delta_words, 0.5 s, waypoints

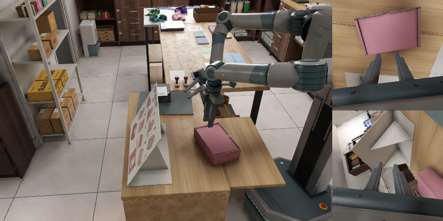R 106 770 1220, -65 16 -74, 51 81 -28, 30. L 182 771 978, -5 100 -2, 32 0 -95, 36. Base. Camera 938, -1 58 81, 100 1 0

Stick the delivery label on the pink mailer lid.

R left 23 down 15 away 47 tipaway 5 cw 10 tipleft 4 L right 0 B500500500
